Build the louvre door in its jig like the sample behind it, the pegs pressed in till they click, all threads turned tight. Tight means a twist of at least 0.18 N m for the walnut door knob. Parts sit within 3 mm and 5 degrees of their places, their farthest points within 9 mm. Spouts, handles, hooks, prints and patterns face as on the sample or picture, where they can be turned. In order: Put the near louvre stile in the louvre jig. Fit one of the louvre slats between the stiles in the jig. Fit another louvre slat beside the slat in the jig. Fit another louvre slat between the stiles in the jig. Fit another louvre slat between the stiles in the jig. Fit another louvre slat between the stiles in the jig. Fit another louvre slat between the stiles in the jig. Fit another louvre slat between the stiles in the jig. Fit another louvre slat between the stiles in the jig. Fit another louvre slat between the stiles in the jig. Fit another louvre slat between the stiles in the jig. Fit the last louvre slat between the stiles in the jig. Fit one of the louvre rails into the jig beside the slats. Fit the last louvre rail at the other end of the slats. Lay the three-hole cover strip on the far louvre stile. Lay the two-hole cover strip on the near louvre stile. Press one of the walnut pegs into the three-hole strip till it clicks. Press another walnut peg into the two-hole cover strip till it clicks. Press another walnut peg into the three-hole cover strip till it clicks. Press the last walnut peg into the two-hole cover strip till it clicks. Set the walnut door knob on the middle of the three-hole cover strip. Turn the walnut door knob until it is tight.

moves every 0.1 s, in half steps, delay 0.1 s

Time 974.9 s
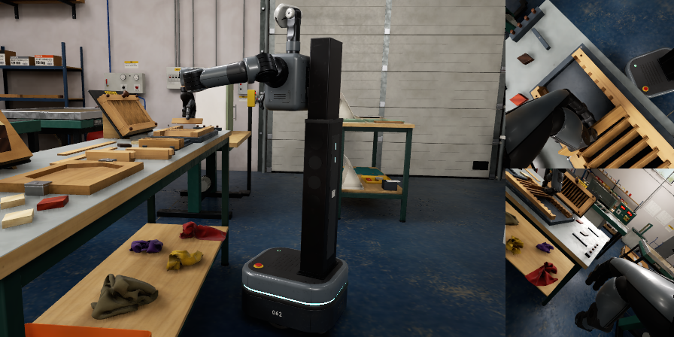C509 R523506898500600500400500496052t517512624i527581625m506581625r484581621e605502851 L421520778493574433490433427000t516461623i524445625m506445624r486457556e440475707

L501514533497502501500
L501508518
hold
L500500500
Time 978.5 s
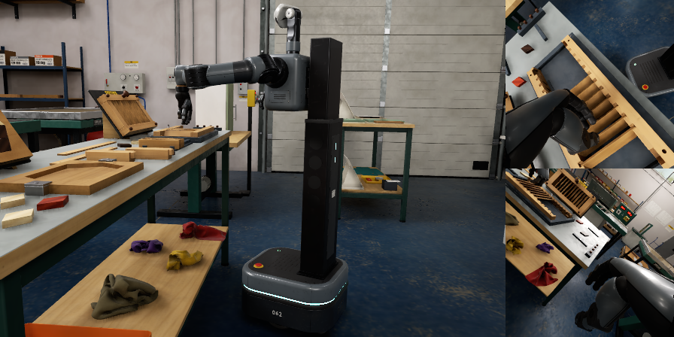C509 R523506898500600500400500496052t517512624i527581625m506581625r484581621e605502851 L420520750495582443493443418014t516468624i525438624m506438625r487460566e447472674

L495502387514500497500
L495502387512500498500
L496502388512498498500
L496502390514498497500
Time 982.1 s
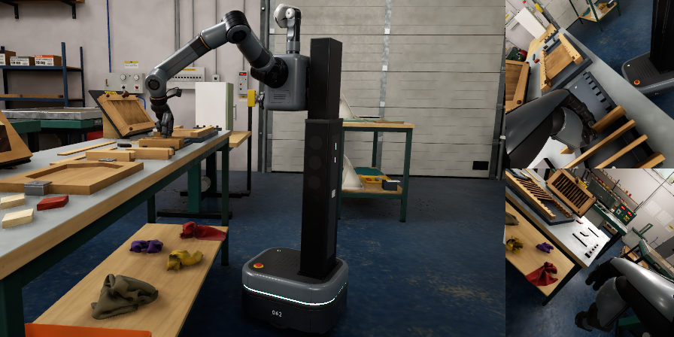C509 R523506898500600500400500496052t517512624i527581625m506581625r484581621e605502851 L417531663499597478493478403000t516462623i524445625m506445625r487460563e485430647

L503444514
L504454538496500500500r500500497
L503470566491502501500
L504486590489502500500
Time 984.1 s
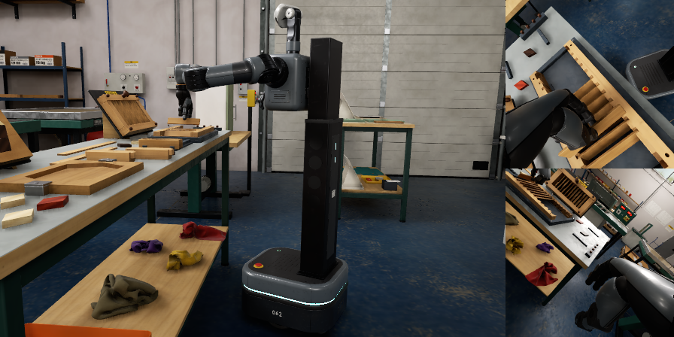C509 R523506898500600500400500496052t517512624i527581625m506581625r484581621e605502851 L421518758495581442491441419000t516462623i524445625m506445625r487458557e444475683

L507504604488500502500
L505512597490502502500t504476490m500515491r500499500
L505518582493502501500
L502520568493502501500
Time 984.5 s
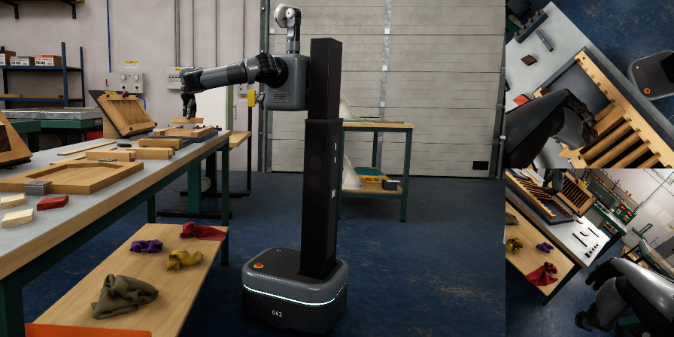C509 R523506898500600500400500496052t517512624i527581625m506581625r484581621e605502851 L422519781494575434491434425000t516462623i524445625m506446625r487458557e440476708

L502518548
L501514533497500501500
L501508518
hold
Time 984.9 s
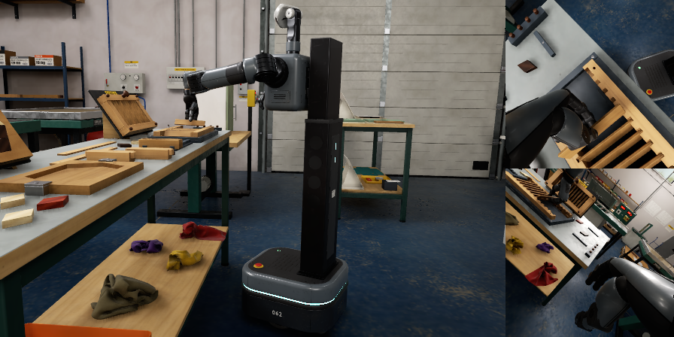C509 R523506898500600500400500496052t517512624i527581625m506581625r484581621e605502851 L423523792494572431491431429000t517462623i524445625m506446625r486457557e442476722

L500500500
hold
hold
L499506502500502496500
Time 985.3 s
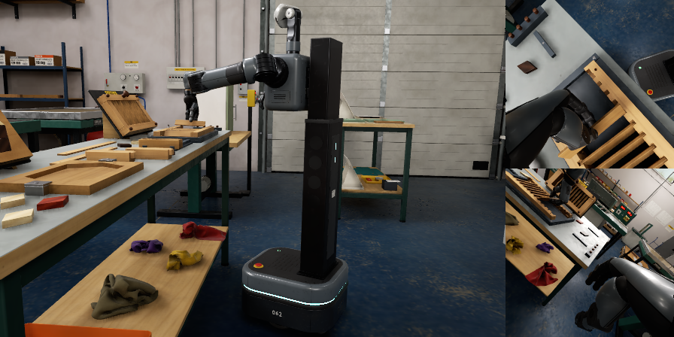C509 R523506898500600500400500496052t517512624i527581625m506581625r484581621e605502851 L423523793494572431491431428000t517462623i524445625m506446625r486457557e442476723

L499510502498504490500
L499512502
L499512502
L501512498
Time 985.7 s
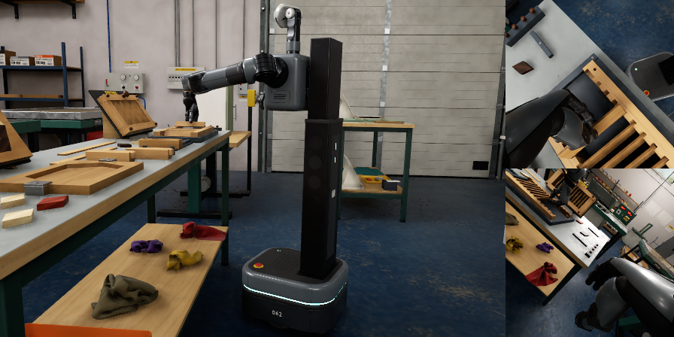C509 R523506898500600500400500496052t517512624i527581625m506581625r484581621e605502851 L422525793495571430487430429000t517462623i524445625m506446625r486457557e443477725

L499510491
L499518480
L498524473
L496526472
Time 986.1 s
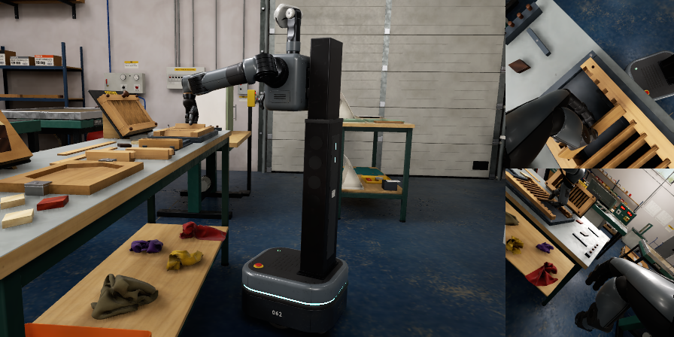C509 R523506898500600500400500496052t517512624i527581625m506581625r484581621e605502851 L423528792495571430487430429000t517462623i524445625m506446625r486457557e442478723

L497524475
L500514485
hold
hold
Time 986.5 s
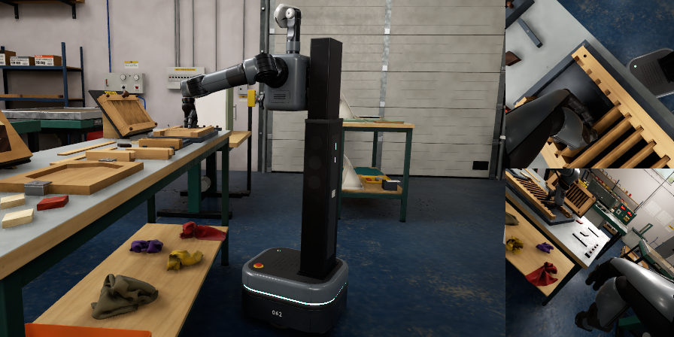C509 R523506898500600500400500496052t517512624i527581625m506581625r484581621e605502851 L422533787495572430487430429000t517462623i524445625m506446625r486457557e442481718

hold
Lt502482493i499510496m500512494
L500500500t501494498i500503499m500504498
L500498500t500501500i500499500m500499500
L501494503t500501500i500499500m500499500
L500480511t500501500i500498500m500498500
L501464518t500502500i500498500m500498500
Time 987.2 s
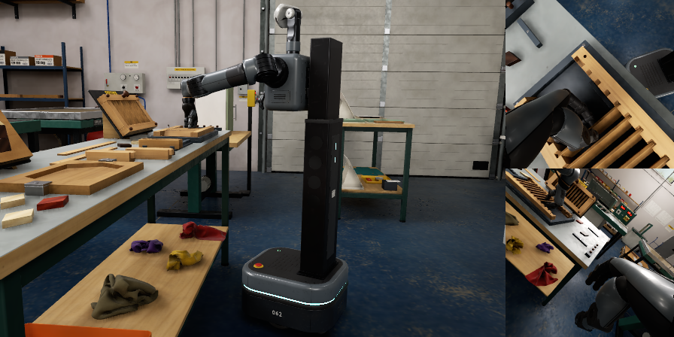C509 R523506898500600500400500496052t517512624i527581625m506581625r484581621e605502851 L422532787495571430487430429004t517464624i524443625m506444625r486457557e442481718

L501450509t500505500i500495499m500494499r500501501
L501442487m500495498r500501505e488460486
L498456452506498500500i500497500m500496500r500503507e482460443
L496478420511498500500m500499500r500502507e488480404
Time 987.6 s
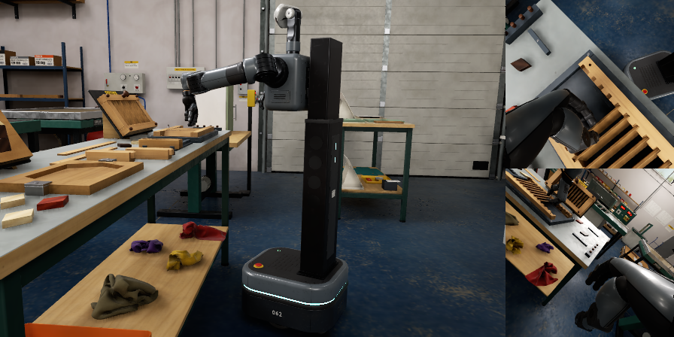C509 R523506898500600500400500496052t517512624i527581625m506581625r484581621e605502851 L422522788495571430487430429012t517467624i525439624m506439624r487458558e441475719

L494494398512498498500r500501505e499496383
L494500389512498498500r500500503e510500376
L496502388512498498500e521494375
L496502390513498499500r500500501e532484375
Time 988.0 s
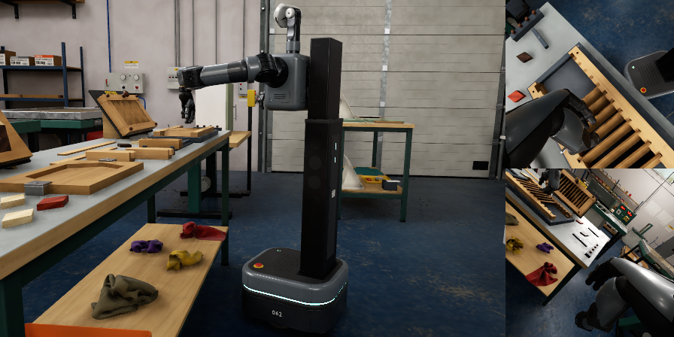C509 R523506898500600500400500496052t517512624i527581625m506581625r484581621e605502851 L421520768496577437488437423015t517469624i525437625m506438624r487460565e440473695

L496502390513498499500
L496502388512498498500
L495500387512498498500
L495502387513498501500
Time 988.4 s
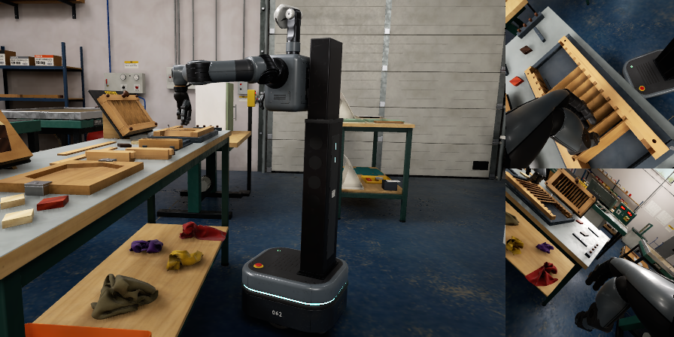C509 R523506898500600500400500496052t517512624i527581625m506581625r484581621e605503852 L420520744497583445489445417015t517469624i525438625m506438624r487460566e449468669

L495502387513498501500
L496502390512498498500
L494502389512498498500
L495502387513498499500
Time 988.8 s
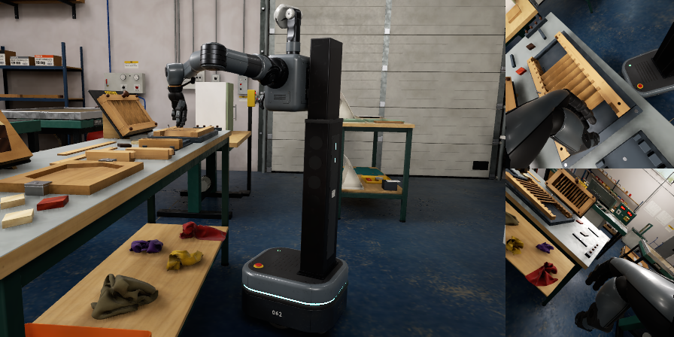C509 R523506898500600500400500496052t517512624i527581625m506581625r484581621e605503852 L419521720497588453490453412015t517469624i525438625m506438624r487460566e466453650

L495500387513498501500
L495500387513498501500
L495502387513500499500
L493502387513500499500
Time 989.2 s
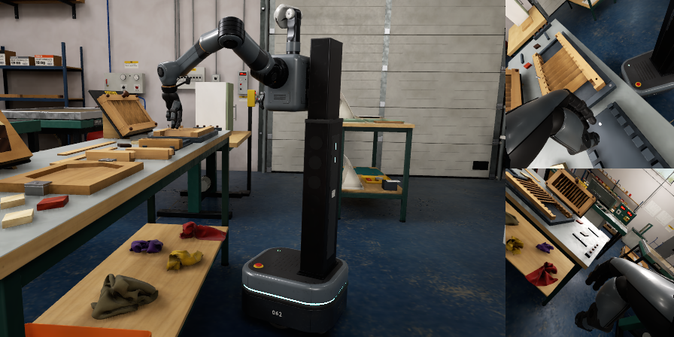C509 R523506898500600500400500496052t517512624i527581625m506581625r484581621e605503851 L418521696498593463492462408015t517469624i525438625m506438624r487460566e482433647

L494502389513498499500
L495502392512498498500
L496502401511500500500
L496504416509500499500
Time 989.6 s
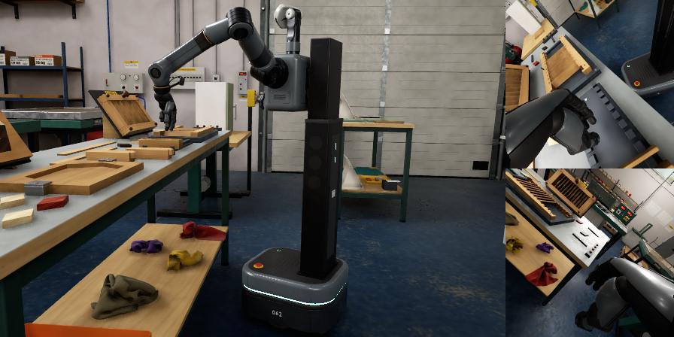C509 R523506898500600500400500496052t517512624i527581625m506581625r484581621e605503851 L417522672498596472493472404015t517469624i525438625m506438624r487460566e488427648

L498516436506500500500
L499530461
L499538480501500498500
L500538496
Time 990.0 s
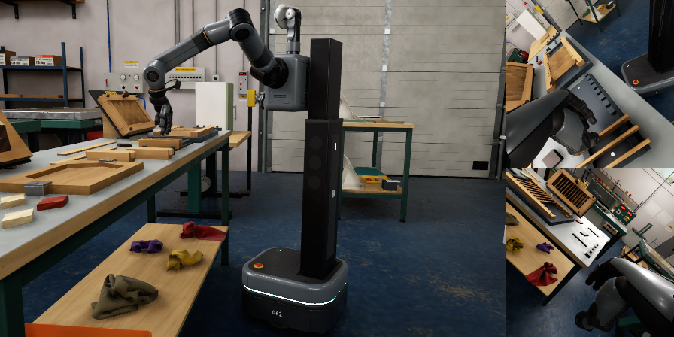C509 R523506898500600500400500496052t517512624i527581625m506581625r484581621e605503851 L416525658498597478493478403015t517469624i525438625m506438624r487460566e488429647

L500532500
L499524502
L500512500
L502504501
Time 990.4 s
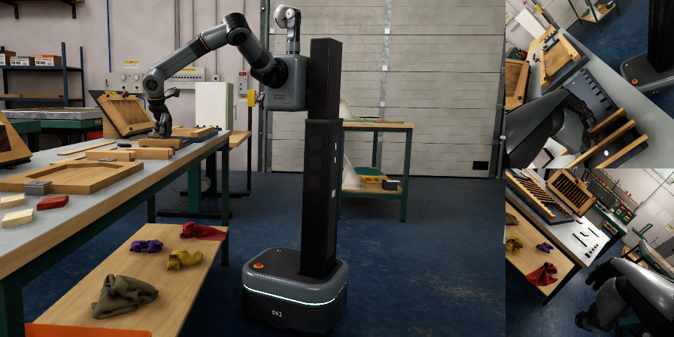C509 R523506898500600500400500496052t517512624i527581625m506581625r484581621e605503851 L416532657499598478493478403015t517469624i525438625m506438624r487460566e485432646

hold
hold
Lt500497500i500503500m500503500
Lt500495500i499506500m500505500
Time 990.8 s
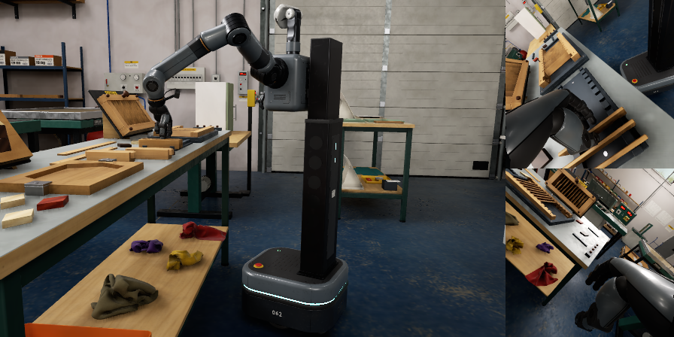C509 R523506898500600500400500496052t517512624i527581625m506581625r484581621e605503851 L416533657499597478493478403015t517469624i525438625m506438624r487460566e485432646

Lt500495500
Lt500495500i499506500m500505500
Lt500501500i499506500m500505500
Lt500501500m500505500
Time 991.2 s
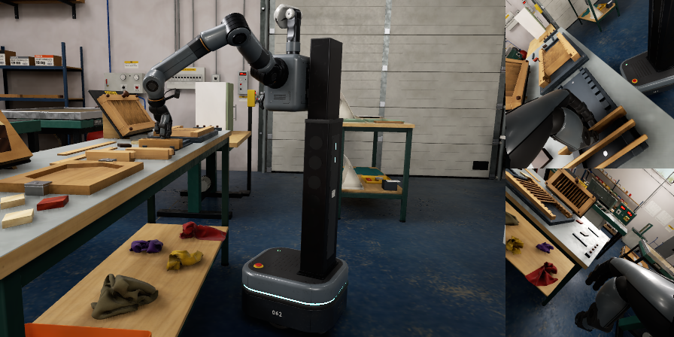C509 R523506898500600500400500496052t517512624i527581625m506581625r484581621e605503852 L416533657499597478493478403005t517465624i524443625m506443625r487460566e485432646

Lt500497499i500502499m500501500
Lt502485496i500505498m500503498r500500499
Lt503475491i499509496m500506496r500500497
Lt504472488i499513494m500511494
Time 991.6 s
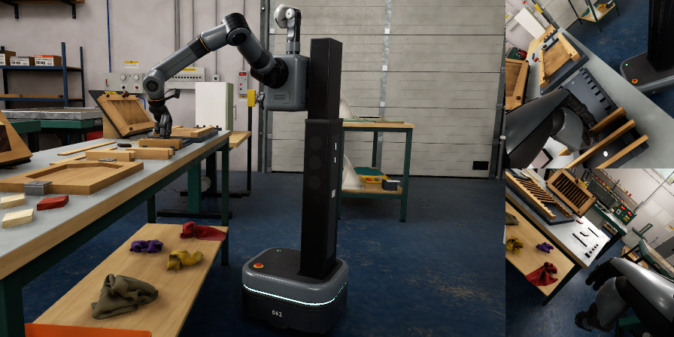C509 R523506898500600500400500496052t517512624i527581625m506581625r484581621e605503852 L416533658499597478493478403003t516465624i524446625m506445625r487460566e485432646

L500496500i499514494m500511494r500500497
L500486500i499515494m500512494r500500497
L500470500
L502452501t504475489r500500497
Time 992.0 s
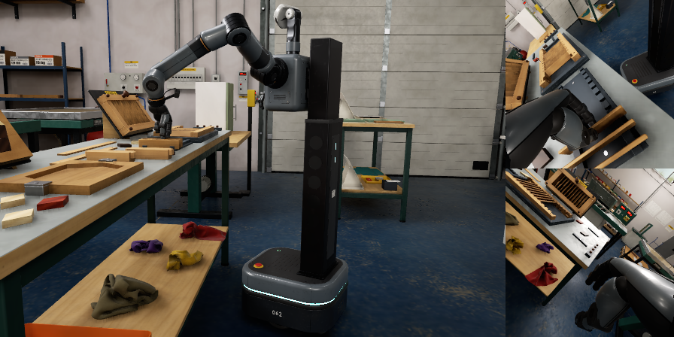C509 R523506898500600500400500496052t517512624i527581625m506581625r484581621e605503852 L416532657499598478493478403000t516462623i524446625m506445625r487460563e485432646

L502440505499500502500
L502446527497500501500i499516493m500512493r500500497
L502462553494500500500
L501480581491500501500
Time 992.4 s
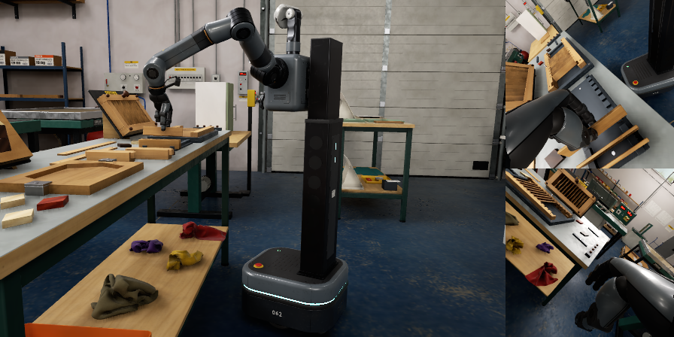C509 R523506898500600500400500496052t517512624i527581625m506581625r484581621e605503852 L417521660498597477493477403000t516462623i524445625m506445625r487460559e489427647

L504494599489502500500r500499499
L507500609489502500500
L504500610489500500500
L505500608489500500500r500499499
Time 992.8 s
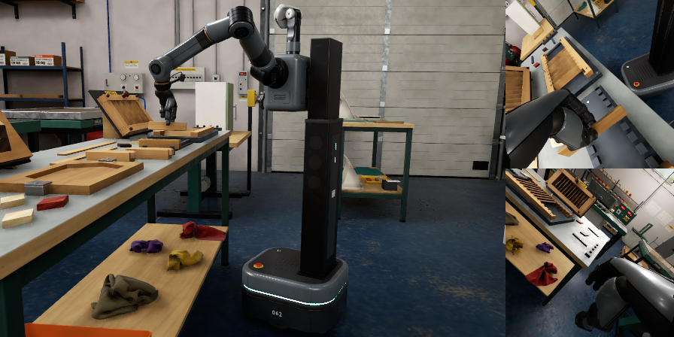C509 R523506898500600500400500496052t517512624i527581625m506581625r484581621e605503852 L417518680498595469492469405000t516462623i524445625m506445624r487459558e488426648

L505500608488502502500
L504500610488502502500
L504500610489500500500
L505500608489500500500
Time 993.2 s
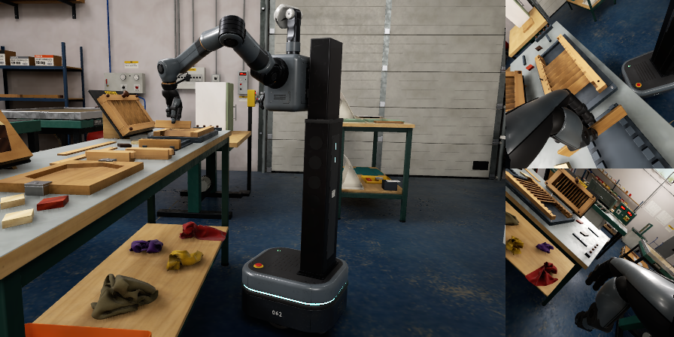C509 R523506898500600500400500496052t517512624i527581625m506581625r484581621e605503852 L419518703497592461491461409000t516462623i524445625m506445624r487458557e479436647

L505500608488500502500e421600528
L504500610488500502500e419592549
L504500610488502502500
L506502611489502500500
